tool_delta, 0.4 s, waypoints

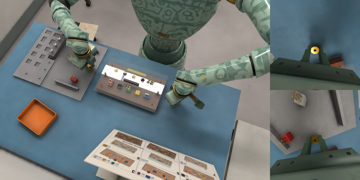R -217 819 459, 0 100 0, 56 0 83, 26. L 169 825 291, 0 100 0, -85 1 -52, 26. Base. Camera 1671, -1 92 39, 100 1 0

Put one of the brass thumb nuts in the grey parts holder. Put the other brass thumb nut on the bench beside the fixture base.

R500500510501500500474 L500499509500500500474 B500500500
